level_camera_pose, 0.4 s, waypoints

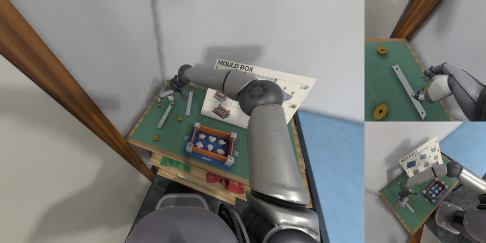R -80 463 436, 0 100 0, -100 0 9, 35, tips 13 15 105, 20 63 106, 5 64 105, -8 34 55. Base. Head 0 54. Camera 1350, 0 81 58, 100 0 0
R480616359500600500400500509035t500500500i500500500m500500500r500500500 B500500500 E500500

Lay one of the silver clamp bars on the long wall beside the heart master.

R476635365500600500406500533036
